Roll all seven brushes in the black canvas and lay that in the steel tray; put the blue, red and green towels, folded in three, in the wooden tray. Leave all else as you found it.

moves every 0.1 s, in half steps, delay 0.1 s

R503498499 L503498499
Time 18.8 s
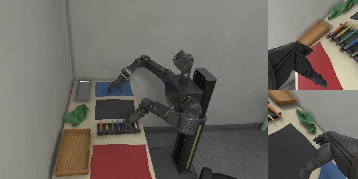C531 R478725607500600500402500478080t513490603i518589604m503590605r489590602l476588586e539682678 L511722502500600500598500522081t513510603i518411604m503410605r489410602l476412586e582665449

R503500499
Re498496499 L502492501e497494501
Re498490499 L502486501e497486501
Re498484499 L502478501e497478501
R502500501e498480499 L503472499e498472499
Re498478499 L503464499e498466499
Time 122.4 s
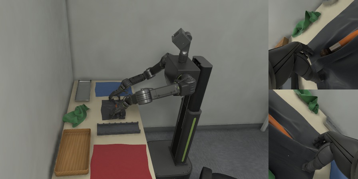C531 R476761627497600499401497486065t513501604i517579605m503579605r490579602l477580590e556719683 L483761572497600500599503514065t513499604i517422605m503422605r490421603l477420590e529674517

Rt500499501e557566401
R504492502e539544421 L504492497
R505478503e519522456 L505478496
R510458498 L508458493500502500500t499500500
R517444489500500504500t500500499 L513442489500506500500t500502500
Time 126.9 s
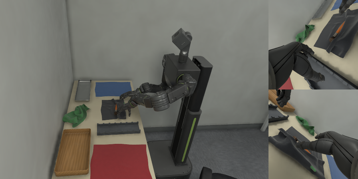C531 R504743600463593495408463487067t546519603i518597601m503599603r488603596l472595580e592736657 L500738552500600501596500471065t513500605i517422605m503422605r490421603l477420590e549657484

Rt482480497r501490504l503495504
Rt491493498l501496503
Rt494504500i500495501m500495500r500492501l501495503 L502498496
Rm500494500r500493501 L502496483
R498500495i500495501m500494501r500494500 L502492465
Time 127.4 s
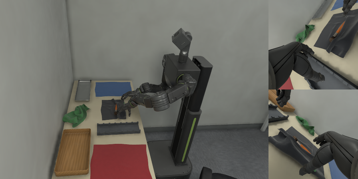C531 R504743600463593495408463487080t514493604i518586605m503587605r489588602l476586587e592736657 L500737551500600501596500471065t513500605i517422605m503422605r490421603l477420590e549657484

R491500482t499507501i500496501m500498501r500497500l500498501 L503490443e545502462
R479502462501500498500t499500500i500498500m500499500 L504486428e562506451
R467502438500500496500 L503486418e569510450
R456504420501500494500 L503486425e566506456
R450504410501500494500 L502488440
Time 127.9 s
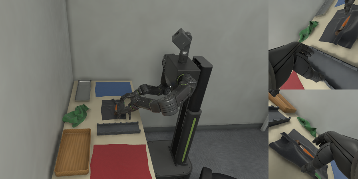C531 R500744593465593495408464487073t512497605i517582605m503583605r489583602l476584588e588737651 L500735537500600501596500471065t513500605i517422605m503422605r490421603l477420590e559657475

R449506408500500496500l501499501e432492419 L503492461
R450510410500500496500e420486438 L501496480
R454516419500500496500l500499500e414480462
R463528442e429482481
R473540465499500497500e457488491
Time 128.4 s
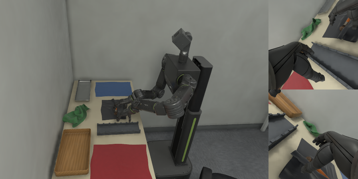C531 R489746573468595497406468487074t512496604i518582605m503583605r489583602l477581589e572735635 L500734530500600501596501471065t513500605i517422605m503422605r490421603l477420590e566657471

R483546484
R485542494
R482532500
R477522501
R472514501e473492504 L501498503
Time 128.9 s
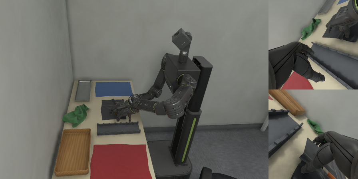C531 R484755569469595496406469487074t512496604i517582605m503583605r489583602l477580590e566734633 L500734530500600501596500471065t513500605i517422605m503422605r490421603l477420590e566657471

R470506500e465490506
R472500501e462488507
R472496501e466488505
R474494502
R474492502
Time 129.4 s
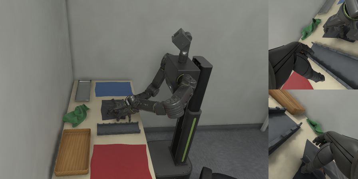C531 R477756569469595496406469487074t512496604i518582605m503583605r489583602l477580590e559732634 L500734530500600501596500471065t513500605i517422605m503422605r490421603l477420590e566657471

R475492505
R476492508
R477494510
R481494510
R489496508
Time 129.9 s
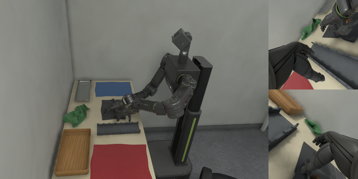C531 R471755570469595496406469487074t512496604i518582605m503583605r489583602l477580590e555730634 L500734530500600501596500471065t513500605i517422605m503422605r490421603l477420590e566657471

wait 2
R502498501
hold
R500496504
R501490512
R500486521
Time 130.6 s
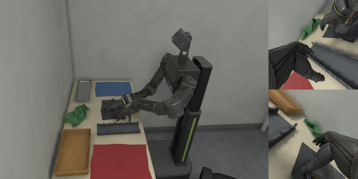C531 R470755571469595496406469487074t512496604i517582605m503583605r489583602l477580590e554729634 L500734530500600501596500471065t513500605i517422605m503422605r490421603l477420590e566657471

R502482526
R500482530
R501484532
R501490532
R503494533e495498536
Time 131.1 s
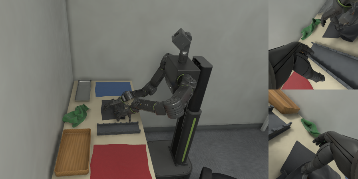C531 R470751576469595496406469487074t512496604i517582605m503583605r489583602l477580590e554730638 L500734530500600501596500471065t513500605i517422605m503422605r490421603l477420590e566657471

R500496534e490496540
R500502534e488494541
R498506533e492496537
R498508533
R498508535
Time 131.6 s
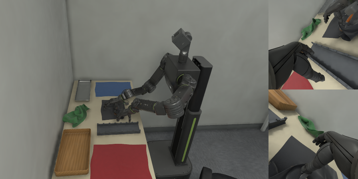C531 R470752583469595496406469487074t512496604i517582605m503583605r489583602l477580590e553729646 L500734530500600501596500471065t513500605i517422605m503422605r490421603l477420590e566657471

R498506538
R498504538
R497504539e511502522
R496502538e511502522
R496502538
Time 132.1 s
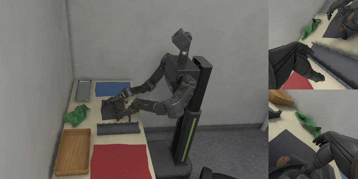C531 R469753591469595496406469487074t512496604i517582605m503583605r489583602l477580590e554730652 L500734530500600501596500471065t513500605i517422605m503422605r490421603l477420590e566657471

R497500539
R497500539
R497500541
R496500538
R496500538
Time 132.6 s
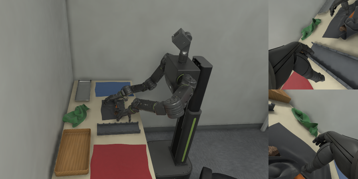C531 R468754600469595496406469487074t512496604i517582605m503583605r489583602l477580590e556729658 L500734530500600501596500471065t513500605i517422605m503422605r490421603l477420590e566657471

R496502538
R497502541
R496502538
R496504538
R494504537
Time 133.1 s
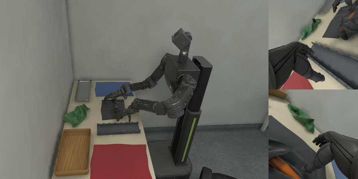C531 R467754608469595496406469487074t512496604i517582605m503583605r489583602l477580590e557728664 L500734530500600501596500471065t513500605i517422605m503422605r490421603l477420590e566657471

R494506537
R492506537
R492506537
R491504538
R491502538
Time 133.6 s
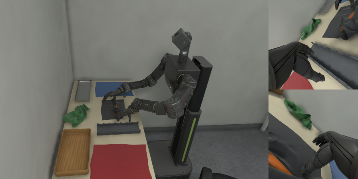C531 R465756616469595496406469487074t512496604i517582605m503583605r489583602l477580590e558727669 L500734530500600501596500471065t513500605i517422605m503422605r490421603l477420590e566657471

R491502538
R491502538
R491500538
R489498537
R492498537e495484527
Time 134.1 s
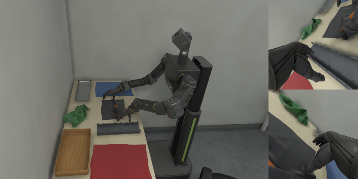C531 R462756624469595496406469487074t512496604i517582605m503583605r489583602l477580590e558725674 L500734530500600501596500471065t513500605i517422605m503422605r490421603l477420590e566657471

R492492537
R492478537
R492466532
R495460527
R497464519
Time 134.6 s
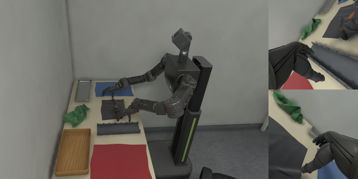C531 R460753632469595496406469487074t512496604i517582605m503583605r489583602l477580590e557721680 L500734531500600501596500471065t513500605i517422605m503422605r490421603l477420590e566657471

hold
hold
R502496501
hold
hold
hold
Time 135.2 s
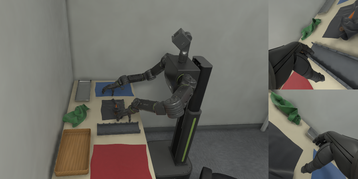C531 R459749634469595496406469487074t512496604i517582605m503583605r489583602l477580590e556719683 L500734530500600501596500471065t513500605i517422605m503422605r490421603l477420590e566657471

R512494502500500496500t500502500i500498500m500498500r500498500l500497501 L497498514497504496500t500501499i500502500m500501500r500501500l500501501
R522488505500500491500t500508500i500492500m500493500r500492500l500492502 L488498532497506494500t500495499i500508500m500507500r500506500l500506502
R537480508502500483500t500512500i500488500m500488500r500487500l500488501 L477498556495510488500t500490500i500512500m500512500r500511500l500510502
R546476511502500479500t500512500i500488500m500488500r500487500l499492500 L469498576492512485500t500489500i500505500m500507500
R553472512504500475500t500511500i500489500m500488500r500489500l499500499 L464498590490516481500t500495500i500504500m500505500r500504500l500505500
R555472511504498475500t500505500i500497500m500499500r500495500l500501499 L461498597491516479500t500497500i500502500r500502500e401476595
